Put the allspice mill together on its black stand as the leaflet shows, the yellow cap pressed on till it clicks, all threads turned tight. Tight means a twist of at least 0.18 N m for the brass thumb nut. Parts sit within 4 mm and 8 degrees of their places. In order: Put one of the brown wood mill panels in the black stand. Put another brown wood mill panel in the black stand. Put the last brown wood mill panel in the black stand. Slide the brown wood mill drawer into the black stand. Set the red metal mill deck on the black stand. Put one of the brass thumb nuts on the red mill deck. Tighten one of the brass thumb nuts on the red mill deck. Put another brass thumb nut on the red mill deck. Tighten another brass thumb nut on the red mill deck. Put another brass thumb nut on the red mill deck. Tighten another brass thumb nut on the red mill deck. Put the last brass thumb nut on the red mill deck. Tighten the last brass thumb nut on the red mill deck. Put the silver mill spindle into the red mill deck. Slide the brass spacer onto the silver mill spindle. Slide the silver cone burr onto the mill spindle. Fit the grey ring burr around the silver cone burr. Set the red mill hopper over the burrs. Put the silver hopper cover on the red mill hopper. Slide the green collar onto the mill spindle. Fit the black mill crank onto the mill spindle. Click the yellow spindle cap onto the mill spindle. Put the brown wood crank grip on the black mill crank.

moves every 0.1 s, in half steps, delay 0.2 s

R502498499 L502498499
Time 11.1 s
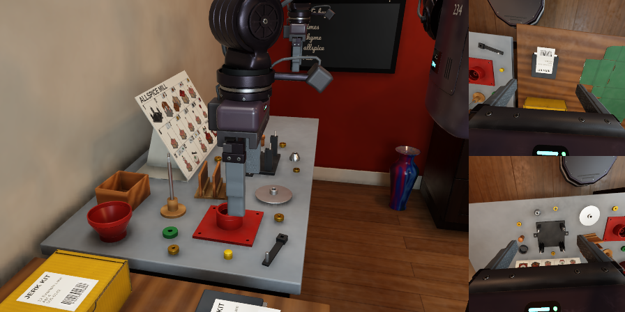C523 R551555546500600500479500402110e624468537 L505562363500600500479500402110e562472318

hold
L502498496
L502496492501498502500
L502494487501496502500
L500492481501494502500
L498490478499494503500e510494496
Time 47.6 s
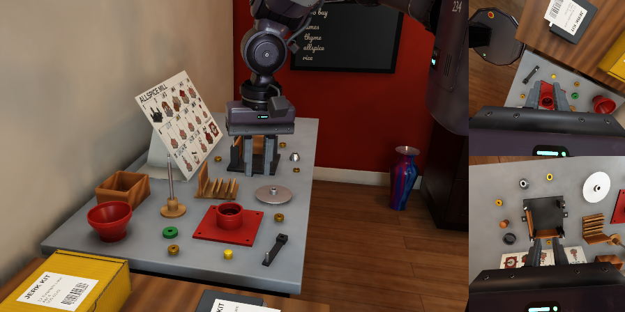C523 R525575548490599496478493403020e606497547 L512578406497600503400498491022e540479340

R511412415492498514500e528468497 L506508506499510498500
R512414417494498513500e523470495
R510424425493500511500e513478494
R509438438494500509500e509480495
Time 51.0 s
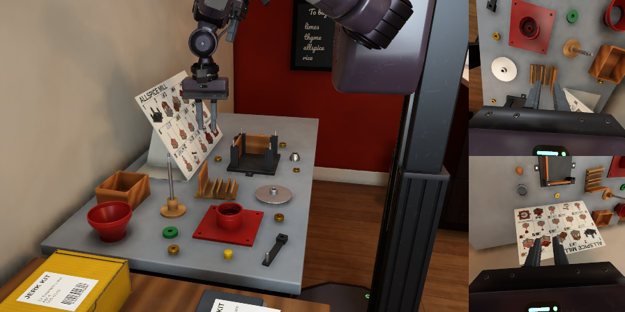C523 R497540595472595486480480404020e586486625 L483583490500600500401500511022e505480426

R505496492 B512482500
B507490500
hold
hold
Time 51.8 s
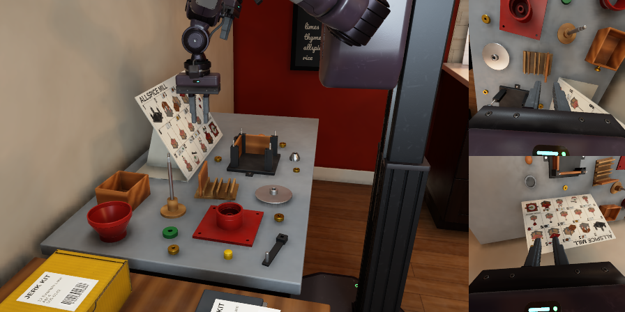C523 R493540603472595486481480404020e583486635 L479583498500600500401500511022e501480435

hold
hold
hold
hold
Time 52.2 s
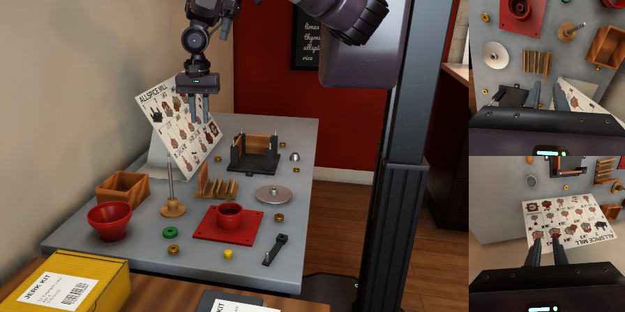C523 R493540604472595486480480404020e583486635 L479583500500600500401500511022e500480436

R502502499 L502502499
R502512499e494512499 L502512499e498516504
R502528499e494528499 L502528499e499532503
R502540496e494538499 L501542497e498544504
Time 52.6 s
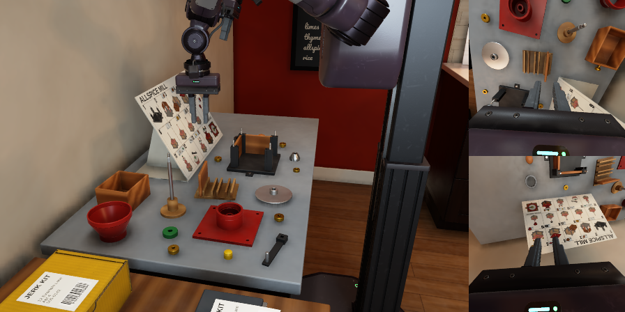C523 R493541604472595486480480404020e583486635 L479583499500600500401500511022e500480436

R502548496e496542500 L501550497e496548505
R502548496e496542500 L502548496e496546505
R502540496e494538499 L502540496e498542504
R503536498e494536499 L503538498e499540503
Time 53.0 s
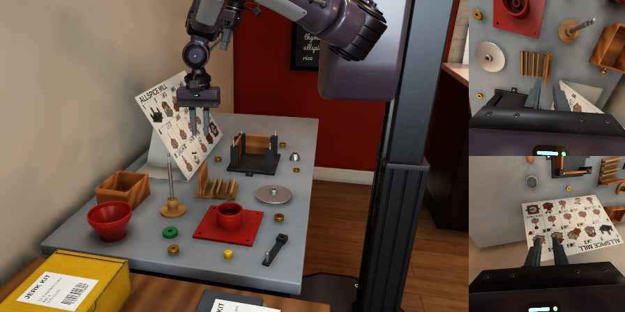C523 R493551604472595486480480404020e583494635 L479593499500600500401500511022e500488436

R503536498e494536499 L503538498e499542503
R502538496e494538499 L501538497e499542503
R501536497e494538499 L501536497e499542503
R501530497e493534497 L501530497e501538502
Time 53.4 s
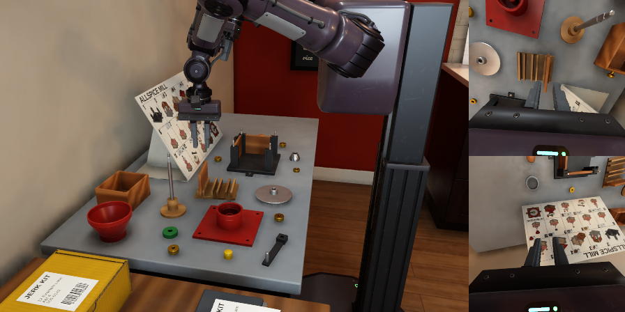C523 R493560604472595486480480404020e583503635 L479602499500600500401500511022e500497436

R502516496e495522496 L502516499e503524501
R503502498
hold
hold
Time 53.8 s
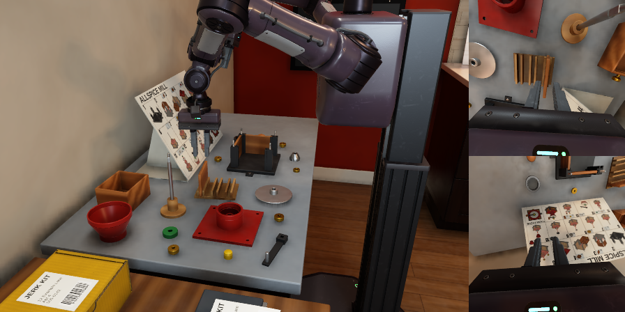C523 R493565604472595486480480404020e582511635 L479608499500600500401500511022e500504436

hold
R501500497 L501502497
L503512501500502500500
L505524504
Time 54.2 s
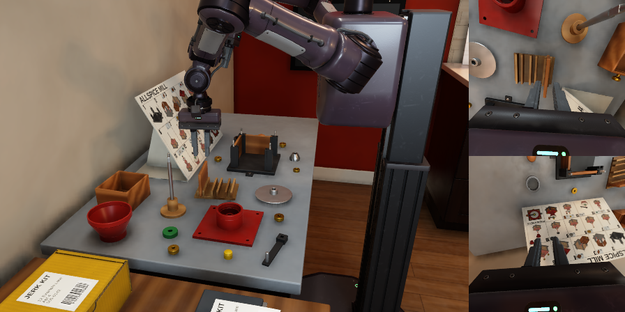C523 R493565604472595486480480404020e582511635 L479608499500600500401500511022e500504436

L504526502500502500500
L503522501
L503512498
hold
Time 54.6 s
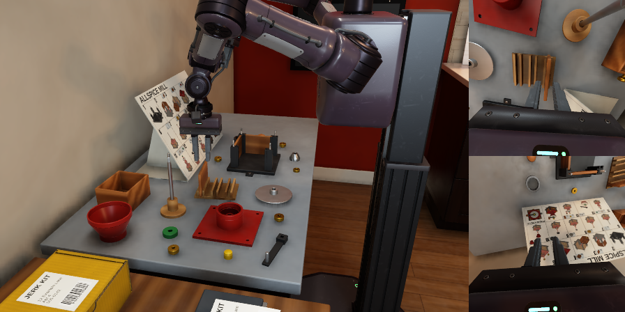C523 R493565604472595486480480404020e582511635 L479612500500600500401500512022e499507437

hold
L502500499
L500502500
L499516503
L500532504
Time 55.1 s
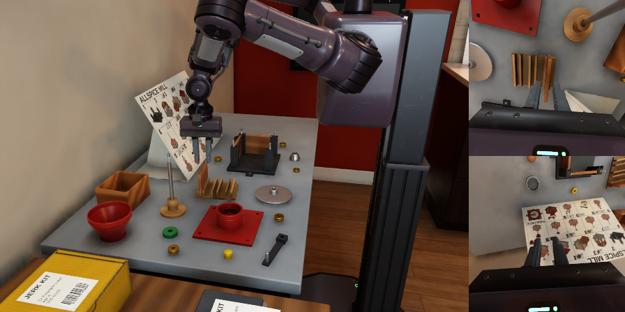C523 R493565604472595486480480404020e583511635 L479613500500600500401500512022e498508438

L500544504
L501546502
L502536499
L502524496e495508510
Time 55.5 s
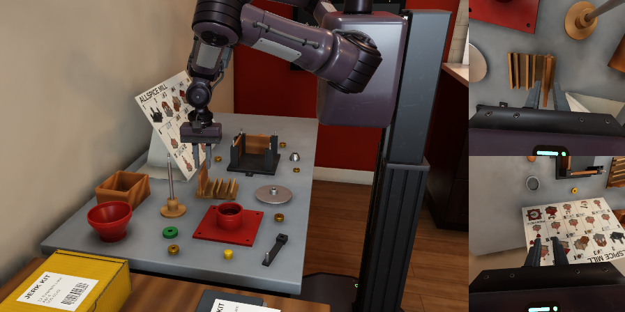C523 R493565604472595486480480404020e582511635 L479620502500600500401500512022e496511440

L502512496e497502507
hold
hold
L501498497500500500478
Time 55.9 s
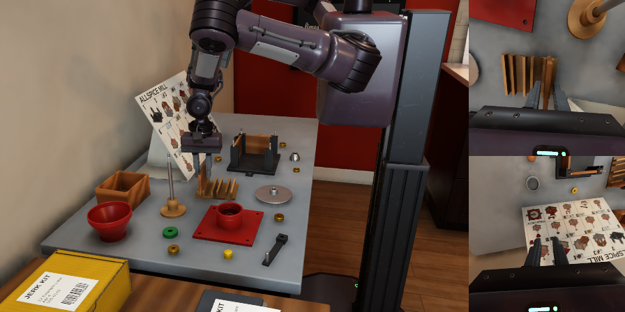C523 R493565604472595486480480404020e583511635 L479626502500600500401500512022e495514442

hold
hold
hold
hold
hold
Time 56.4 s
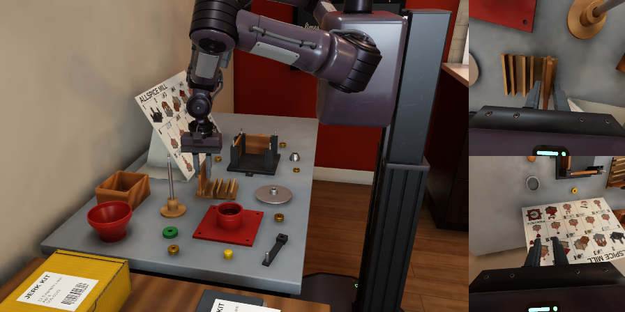C523 R493565604472595486480480404020e583511635 L479626502500600500401500512008e495514442

hold
hold
L502480499
L502458499
L504434500501502502500
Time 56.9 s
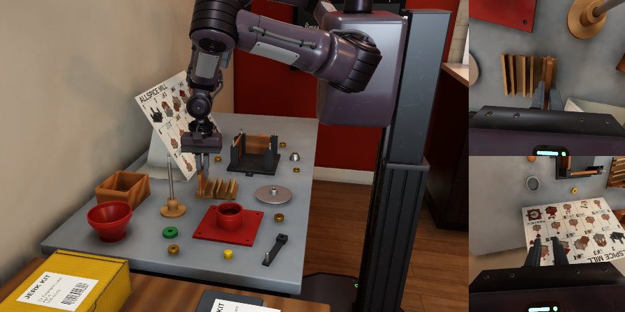C523 R493565604472595486480480404020e583511635 L479625501500600500401500512007e495514442

L507416500500506500500
L515408509500518500500e525448494
L524410520500530500500e525446506
L541420531500550500500e523450519
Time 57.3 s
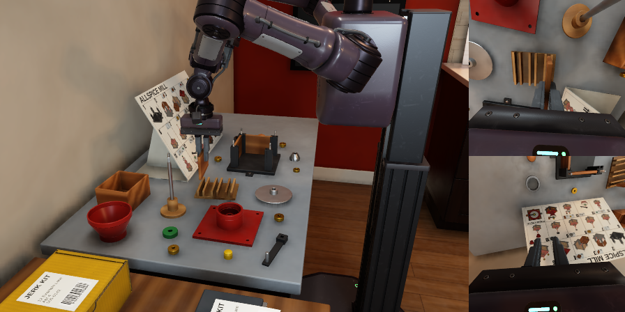C523 R493565604472595486480480404020e583511635 L480610502500600500401500516007e498507438

L552432543499566498500e521456530
L559450550500576500500e518462541
L564466554500580500500e514468545
L567480555502582499500e513474551
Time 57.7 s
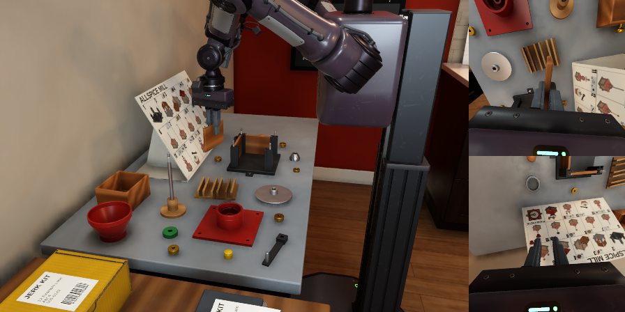C523 R493565604472595486480480404020e582511635 L491592512500600500421500561007e505494444

L566490553502582499500
L566500553500582500500
L563506553500582500500
L558518549502574499500e510494562
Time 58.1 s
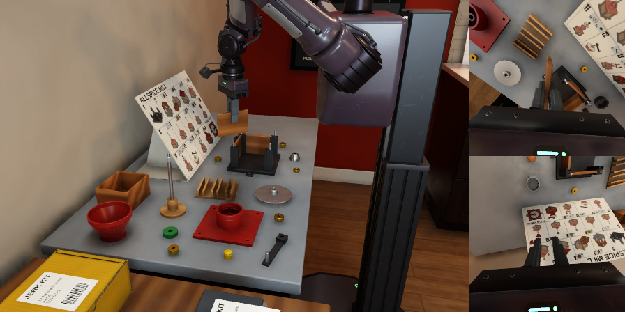C523 R493565604472595486480480404020e582511635 L505590524500600500472500596007e508489455

L547532539502560499500
L535546526500542500500
L520554513500526500500
L509546504
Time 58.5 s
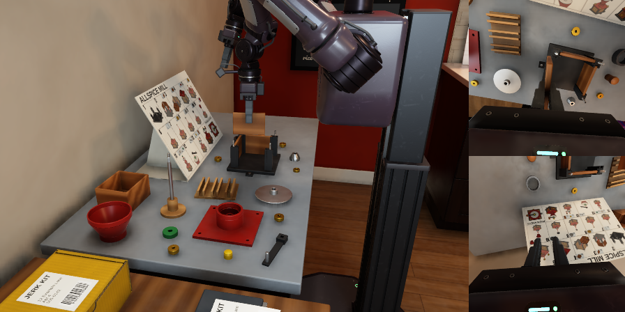C523 R493565604472595486480480404020e582511635 L515595533500600500515500599007e509488465

L504532500502502499500
L503516498
hold
hold
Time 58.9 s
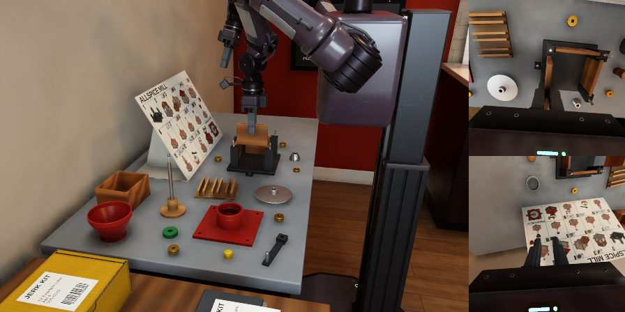C523 R493565604472595486480480404020e582510635 L516605535501600500523500597007e507493472

L501498497
hold
L499502498
L498504501499502503500
L498506501
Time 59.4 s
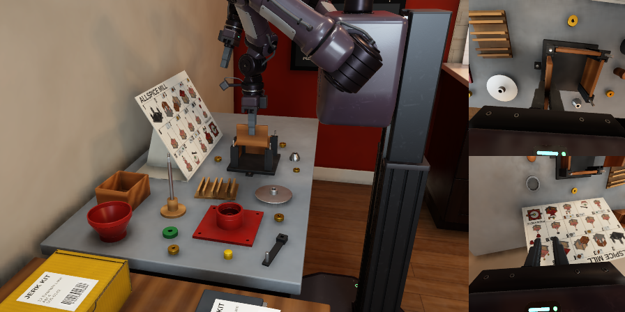C523 R493565604472595486480480404020e582511635 L516605535501600500523500597007e507493472

L500506500
L501508497
L501508497
L501506497
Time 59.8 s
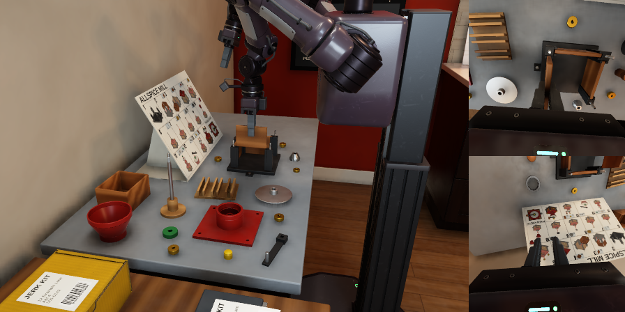C523 R493565604472595486480480404020e582511635 L516606535499600499524501597007e507494474

L501506497
hold
hold
hold
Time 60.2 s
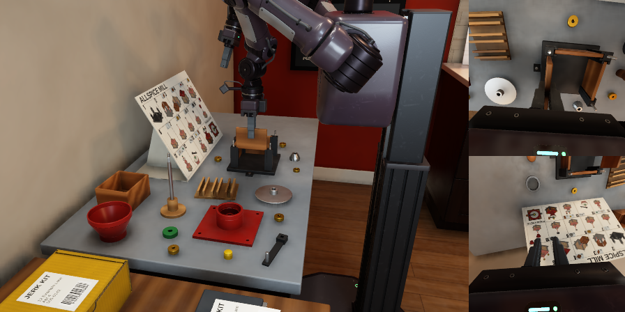C523 R493565604472595486480480404020e582511635 L516608535500600500524500597007e506495474

L501514497
L501530497
L502546499e493524523
L502554499e492530526
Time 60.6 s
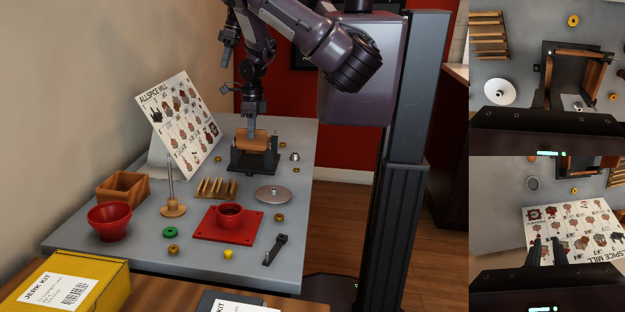C523 R493565604472595486480480404020e582511635 L516609535500600500523500597007e506496474

L502548499e490530522
L502538499e492524517
L501526497
L501520497500500500513
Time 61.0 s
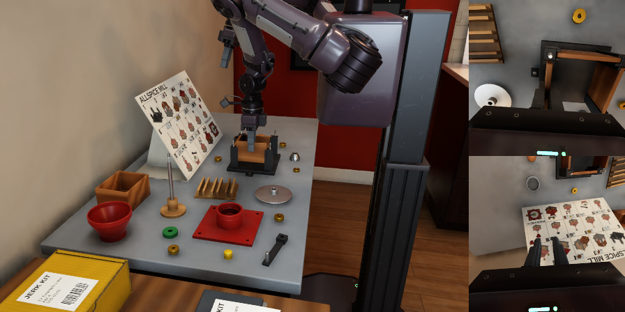C523 R493565604472595486480480404020e582511635 L516620535500600499524501597007e504502479

hold
hold
L502500499
hold
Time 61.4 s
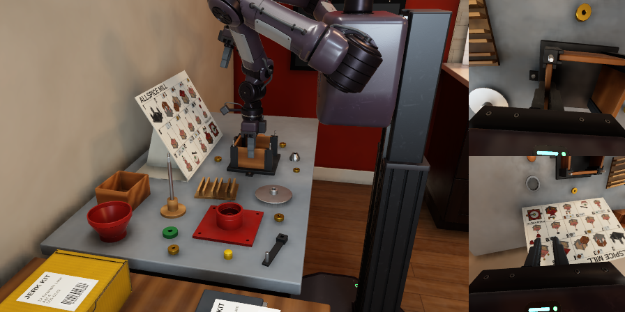C523 R493565604472595486480480404020e582511635 L516625535499600499524501597009e503504481

hold
hold
hold
L502478496
L501454497502500499504
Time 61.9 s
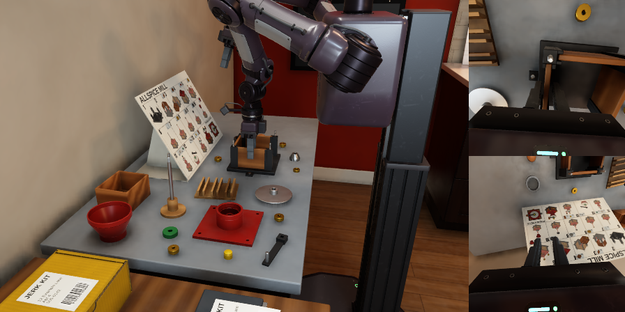C523 R493565604472595486480480404020e582511635 L516625535499600499523501597020e503505481

L498430497
L493412493
L478408488e523446458
L461416482
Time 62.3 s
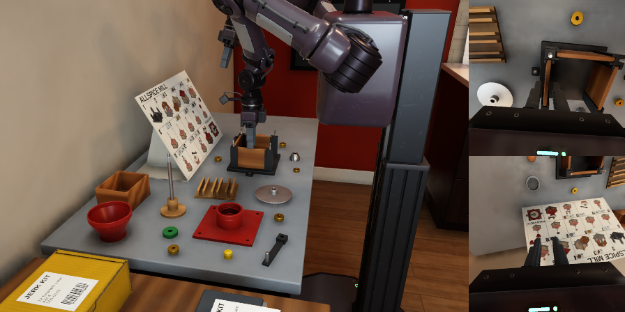C523 R493565604472595486480480404020e582511635 L515613535500600500524500597024e504499477

L435430474
L413448466500502500500
L399468459
L393484456500502500500
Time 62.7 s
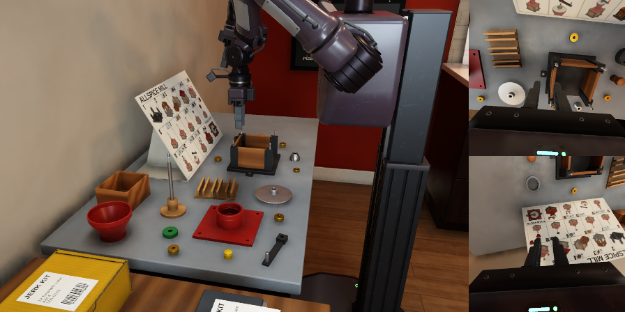C523 R493565604472595486480480404020e582511635 L501595530500600500524500597024e509488463

L390496455500504500500
L388504456e480526487
L387508454e467544485
L389510453500502500500e461556486
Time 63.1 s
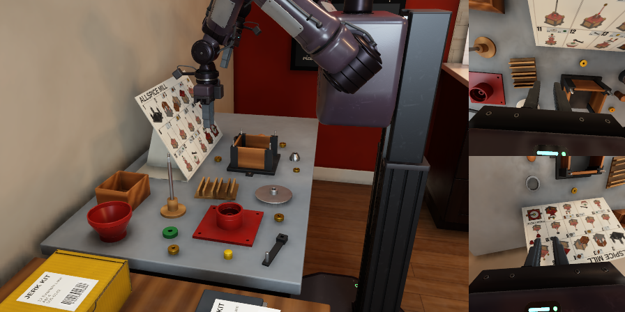C523 R493565604472595486480480404020e582511635 L480594522500600500526500597024e508489458

L389510453e462560495
L392512454499504503500e468558508
L394516457e471556522
L400522460e475558536
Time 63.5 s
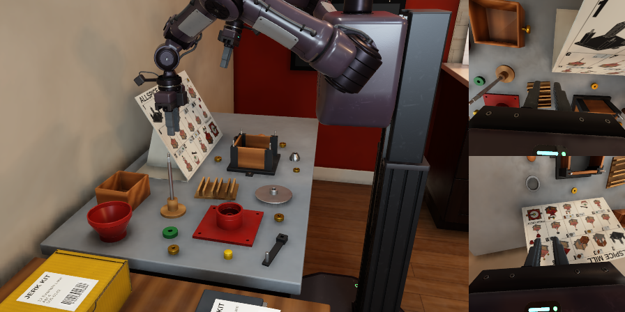C523 R493565604472595486480480404020e582511635 L455596512501600500527499596024e500500455

L415528465500502500500
L434534473
L450542479501502502500e486558539
L463548483e487564532
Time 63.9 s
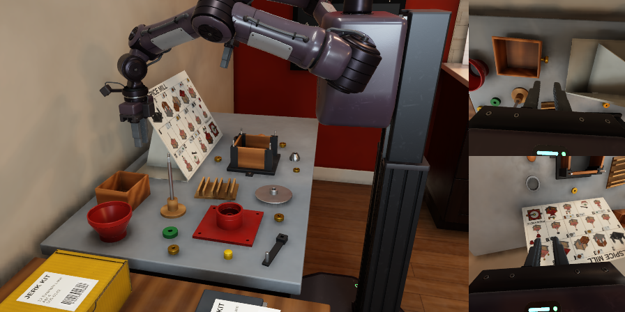C523 R493565604472595486480480404020e583511635 L434602504501600500529499596024e495511460

L479544489e491558527
L495532496e495540519
L502518496
L503504498
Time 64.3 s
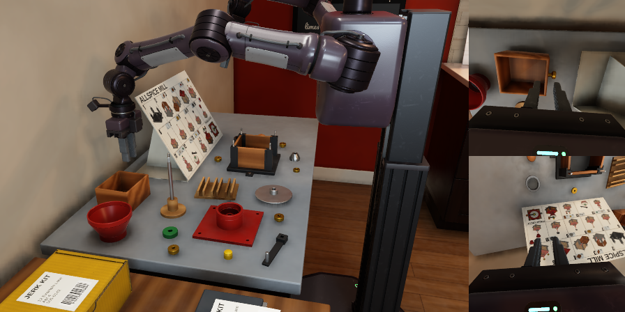C523 R493565604472595486480480404020e583511635 L427611501501600501529499596024e493522466

hold
hold
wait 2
L505498497
hold
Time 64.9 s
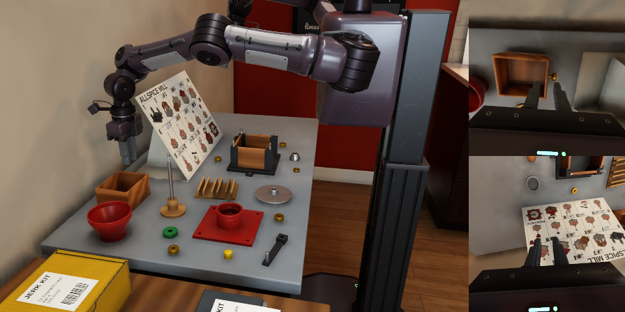C523 R493565604472595486480480404020e583511635 L426613501500600500529499596024e492524466

L505498497
hold
hold
L509516495
L511536495498498501500
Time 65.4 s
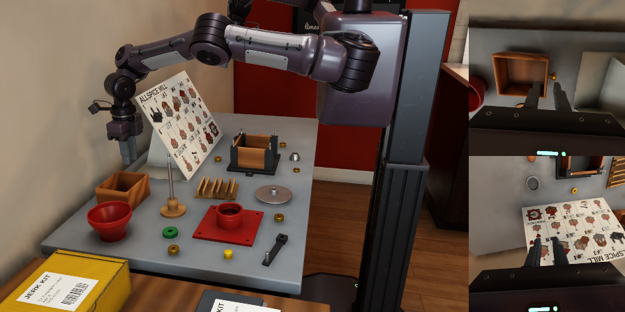C523 R493565604472595486480480404020e583511635 L427613501500600501529499596024e492524466

L509546495
L505546497
L503536498
L505526497e499532510
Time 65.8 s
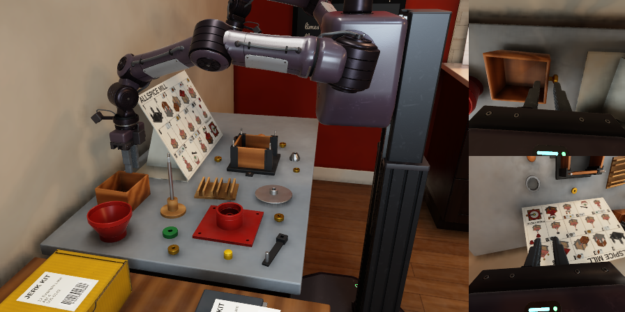C523 R493565604472595486480480404020e583511635 L428620501500600500529500596024e492527466

L505512497
hold
hold
L503498498500500500476
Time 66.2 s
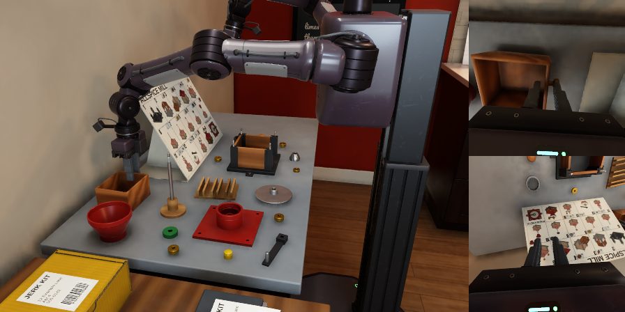C523 R493565604472595486480480404020e583511635 L428626501500600500529500596024e492532466

hold
hold
L504500495
hold
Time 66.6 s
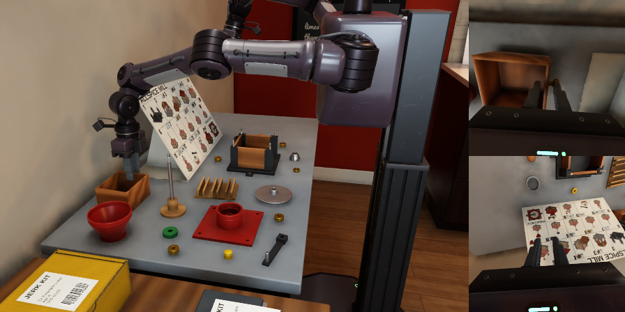C523 R493565604472595486480480404020e583511635 L428625501500600500529500596024e492532467

hold
hold
hold
hold
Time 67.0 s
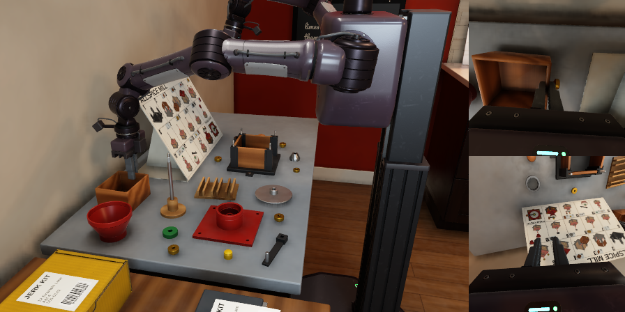C523 R493565604472595486480480404020e583511635 L428626501500600500529500596006e492532466

hold
L505480497
L505458497
L505430497
L508410498500502500500
L512402500500504500500
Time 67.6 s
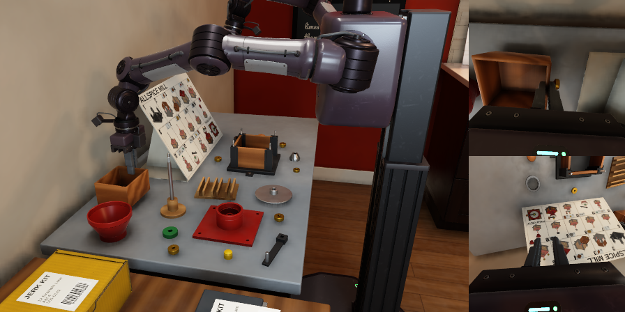C523 R493565604472595486480480404020e583511635 L428620501500600500528500596005e492530465

L515402502500506500500
L520404502500508500500
L526406505500510500500e519438505
L537410510500516500500e525432503
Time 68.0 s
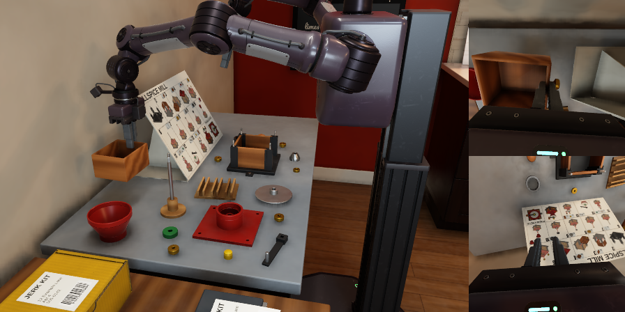C523 R493565604472595486480480404020e583511635 L430596502500600500533500594005e494515462

L549416514500522500500e529432501
L569428521500532500500
L586440529500540500500e534438483
L601470534499546498500e531450481
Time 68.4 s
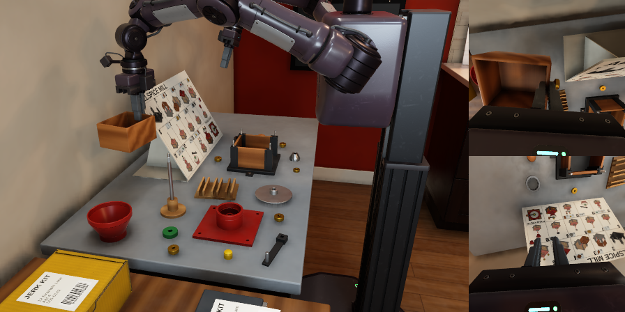C523 R493565604472595486480480404020e583511635 L441578506499600500549500587005e501499459

L609498539499550498500e521470480
L609518539500552500500e511486484
L607528540500552500500e505494492
L606532538500550500500e497502499
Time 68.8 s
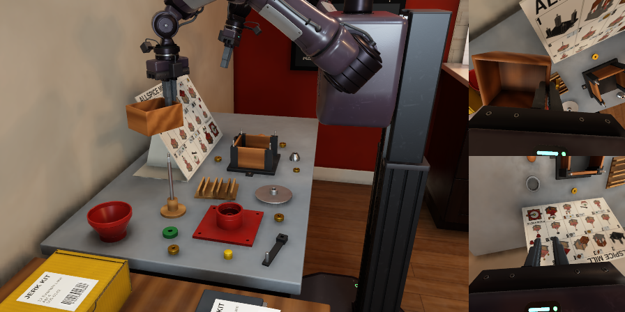C523 R493565604472595486480480404020e583511635 L463576515500600500577500563005e506491453

L607530540500550500500e494506509
L607530540500550500500e495506519
L606530538500550500500e499502529
L606530538502550499500e501502537
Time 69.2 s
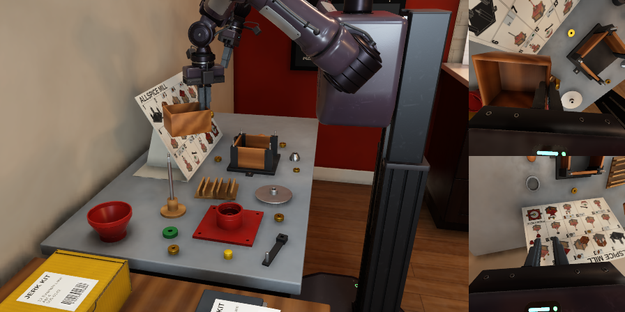C523 R493565604472595486480480404020e582511635 L483582523499600500594501534005e506491453

L603528537502550499500
L591526533500544500500
L578522527500536500500
L556514519500526500500
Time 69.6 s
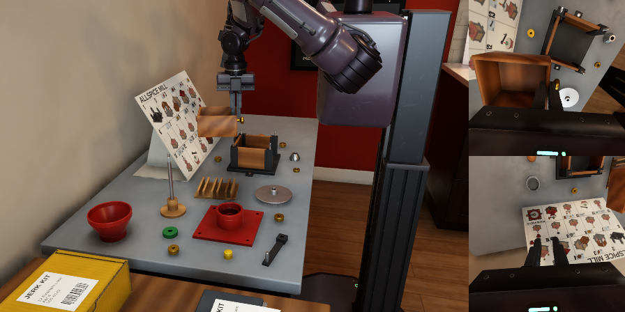C523 R493565604472595486480480404020e582511635 L508590533500600500600500493005e506491462

L535508511500516500500
L515502502
L505500497500502500500
L501498497
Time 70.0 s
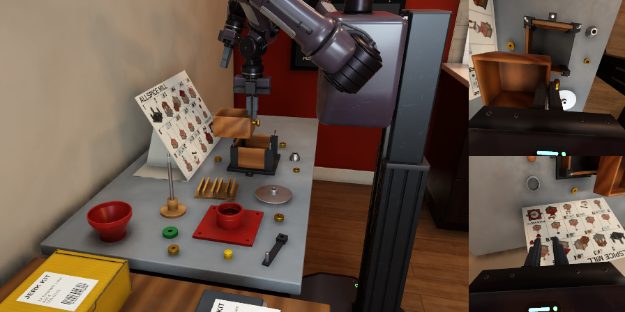C523 R493565604472595486480480404020e582511635 L517593536500600500598500479005e507492467

hold
hold
hold
hold
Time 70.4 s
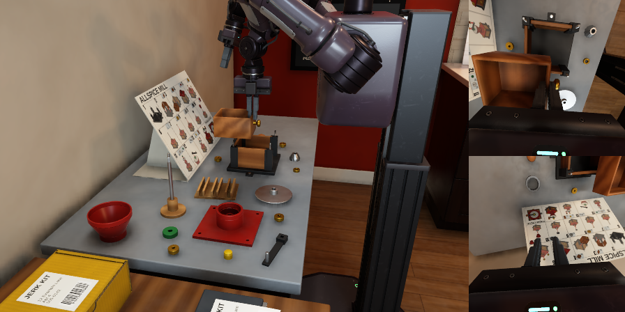C523 R493565604472595486480480404020e582511635 L517593536500600500598500479005e507492468

L498498497
hold
hold
L503498498501500502500
hold
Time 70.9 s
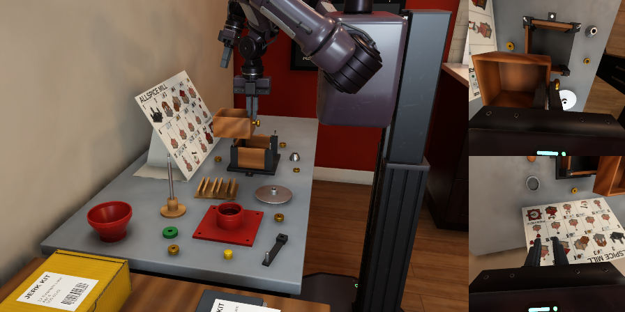C523 R493565604472595486480480404020e582511635 L516593536500600500598500479005e507492468

B496498500
B485494500
B471487500
B459482500
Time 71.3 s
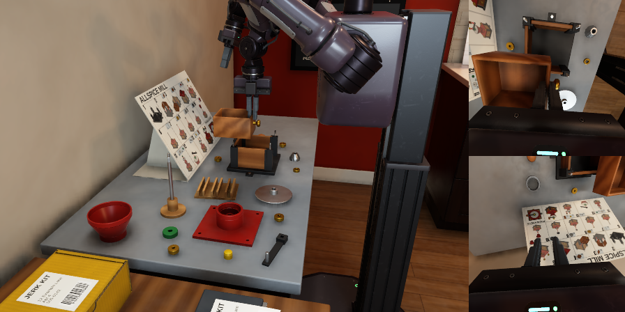C523 R493565604472595486480480404020e583511635 L517593536500600500598500479005e508492468

B453480500
B456481500
B465485500
B479491501
